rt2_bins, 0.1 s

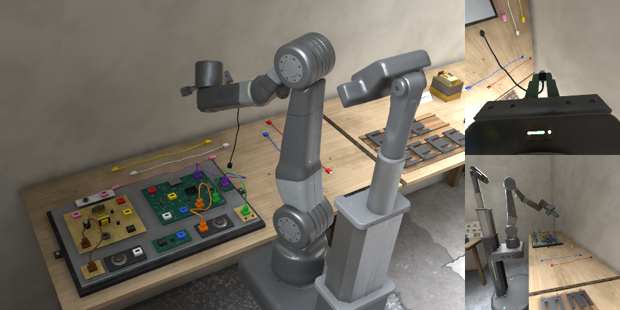R 551 -24 344, 60 -50 -63, 76 9 65, 15. Base. Camera -741 671 1206, 69 -39 -61, -48 -88 2

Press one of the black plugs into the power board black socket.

0 128 128 128 128 128 128 255 128 128 128
